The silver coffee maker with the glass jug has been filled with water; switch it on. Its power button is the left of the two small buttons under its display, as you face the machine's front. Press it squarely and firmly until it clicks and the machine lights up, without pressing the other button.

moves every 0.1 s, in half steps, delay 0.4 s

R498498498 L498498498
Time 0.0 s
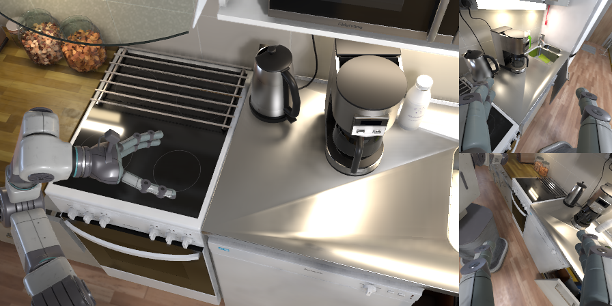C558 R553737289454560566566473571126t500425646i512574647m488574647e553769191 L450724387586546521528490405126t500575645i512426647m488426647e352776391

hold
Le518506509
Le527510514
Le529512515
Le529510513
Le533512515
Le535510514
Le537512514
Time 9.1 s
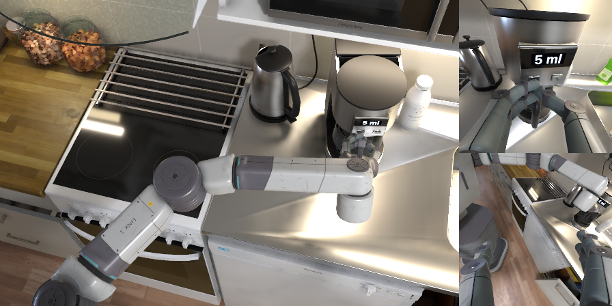C558 R553737288454560566566473571126t500425646i512574647m488574647e553769191 L563772428522537590597500477000t500507644i512497646m488497646e456739384

L493482432t500514495i500485495m500481494e519470470
L494486450
L495490468
L495492485
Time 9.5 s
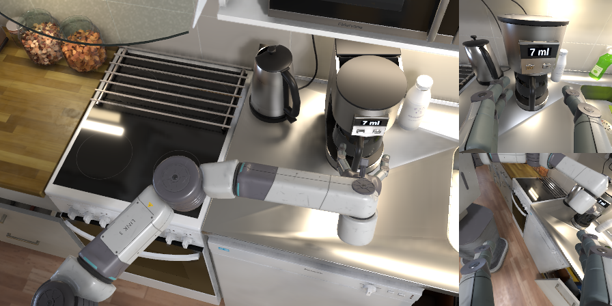C558 R553737288454560566566473571126t500425646i512574647m488574647e553769191 L562768410522537590597500476121t500571647i512432649m488434650e458735381

hold
hold
Lt500499500
hold
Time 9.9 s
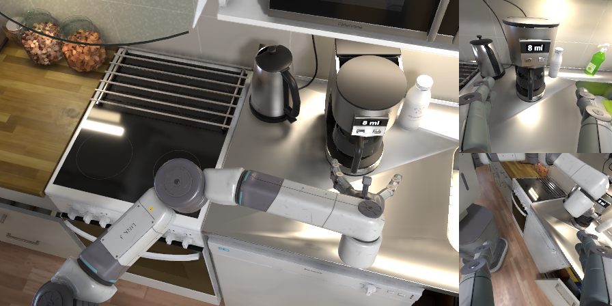C558 R553736288454560566566473571126t500425646i512574647m488574647e553770191 L562766402522537590597500476126t500576645i512426647m488427647e459732378

hold
hold
hold
hold
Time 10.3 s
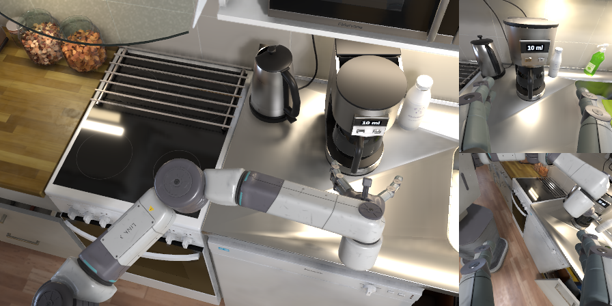C558 R553737288454560566566473571126t500425646i512574647m488574647e553770191 L562766402522537590597500477126t500575645i512426647m488426647e459732378

hold
hold
hold
hold
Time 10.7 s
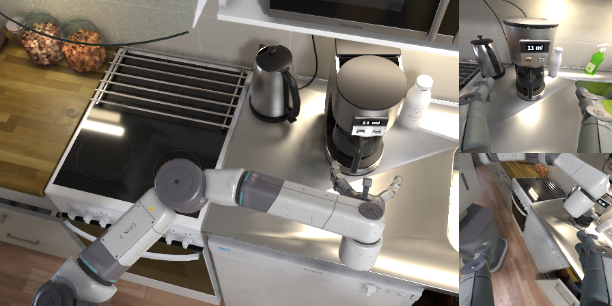C558 R553737288454560566566473571126t500425646i512574647m488574647e553770191 L562766402522537590597500477126t500575645i512426647m488426647e459732378

hold
hold
hold
hold
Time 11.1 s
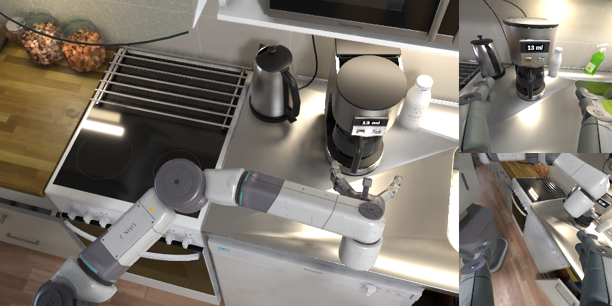C558 R553737288454560566566473571126t500425646i512574647m488574647e553770191 L562766402522537590597500477126t500575645i512426647m488426647e459732378

hold
hold
hold
hold
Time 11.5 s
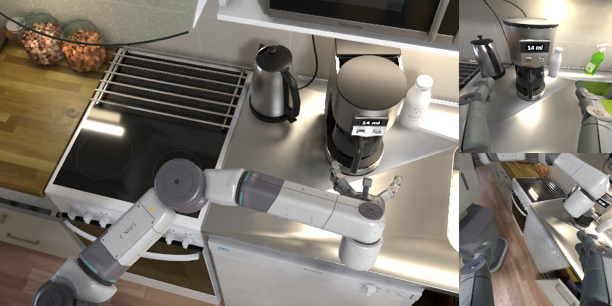C558 R553737288454560566566473571126t500425646i512574647m488574647e553770191 L562766402522537590597500477126t500575645i512426647m488426647e459732378

done
